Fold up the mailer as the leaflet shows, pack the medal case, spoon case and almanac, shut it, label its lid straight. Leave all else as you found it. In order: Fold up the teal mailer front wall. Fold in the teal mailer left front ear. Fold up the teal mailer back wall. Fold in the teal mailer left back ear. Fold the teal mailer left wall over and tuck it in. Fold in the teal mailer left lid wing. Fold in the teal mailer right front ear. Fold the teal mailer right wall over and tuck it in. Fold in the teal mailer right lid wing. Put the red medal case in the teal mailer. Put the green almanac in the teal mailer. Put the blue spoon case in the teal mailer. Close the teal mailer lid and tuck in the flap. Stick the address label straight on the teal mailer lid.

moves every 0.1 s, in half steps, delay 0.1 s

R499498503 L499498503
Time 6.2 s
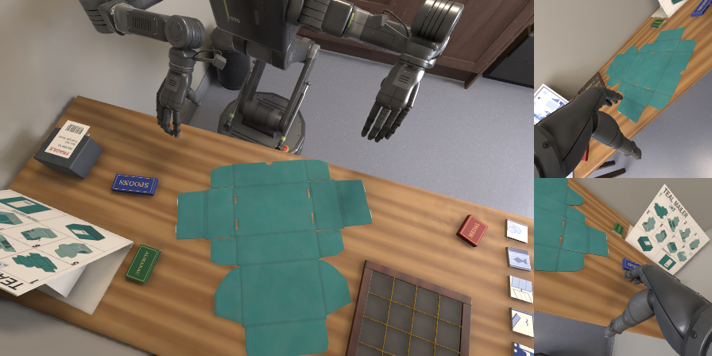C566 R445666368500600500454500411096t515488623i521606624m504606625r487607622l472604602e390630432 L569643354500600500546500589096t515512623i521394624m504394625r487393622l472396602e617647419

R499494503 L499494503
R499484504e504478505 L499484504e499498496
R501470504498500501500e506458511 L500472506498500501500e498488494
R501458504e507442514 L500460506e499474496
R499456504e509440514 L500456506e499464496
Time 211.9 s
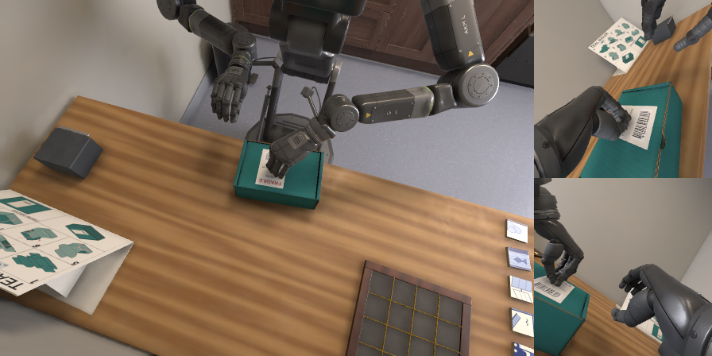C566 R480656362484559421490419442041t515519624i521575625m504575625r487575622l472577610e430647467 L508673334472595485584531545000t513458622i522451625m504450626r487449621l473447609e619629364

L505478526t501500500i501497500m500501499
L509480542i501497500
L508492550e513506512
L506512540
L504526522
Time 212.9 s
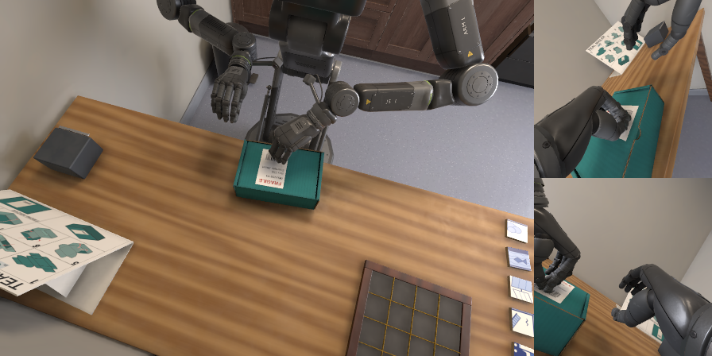C566 R480656362484559421490419442041t515519624i521575625m504575625r487575622l472577610e430647467 L510673345472595485584532545000t512457622i522451625m504449625r487449621l473447609e622631368

L499504498t501505501i501493501m500497500r500496500l499496500
L499498498t501512502i501488501m500492500r500491500l500492500
L499492498t501509502i500490500m500496500r500495501l500495500
L502478499t501514503i500487500m500492500r500493501l500493500
R500498500 L509466497t502510503i499495500m500496501r500497500l500496500
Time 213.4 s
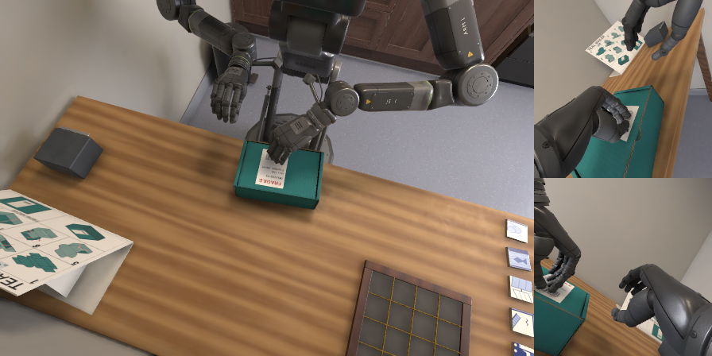C566 R479656362484559421490419442041t515519624i521575625m504575625r487575622l472577610e430648467 L510672345473595486584531545005t513463622i523443626m504443625r487442621l473440609e622631368

L530456489t501509501i499493500m500492500r500492500l500492500
L554456480t500501500i499499499m500497500r500496500l500497500
L579460471t500504500i500494500m500493500r500492500l500493500
L591466469t500500499i500498500m500497500r500498500l500498500
L591470469t500506500i500494500m500493500r500494500l500493500
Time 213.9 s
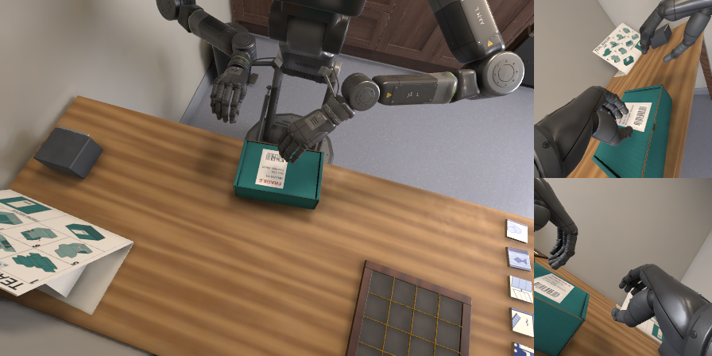C566 R479656362484559421490419442041t515519624i521575625m504575625r487575622l472577610e430647467 L520663341473595485584531545025t514474625i522433626m504435625r487434622l473432609e632621368

L579474471t500501500i500499500m500499500r500499500l500498500
L556480479t501505500i499495500m500494500r500494500l500494500
L534488488t501504500i499496500m500495500r500495500l500495500
hold
L501498497t500502500
